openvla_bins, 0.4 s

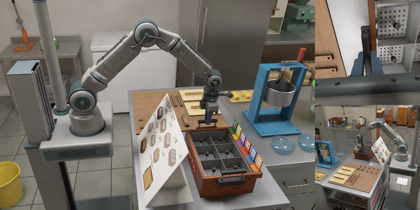R 241 76 1244, -1 85 53, 12 52 -84, 13. Base. Camera 859, 1 -85 -52

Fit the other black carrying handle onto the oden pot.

128 128 128 128 128 128 102 128 128 128
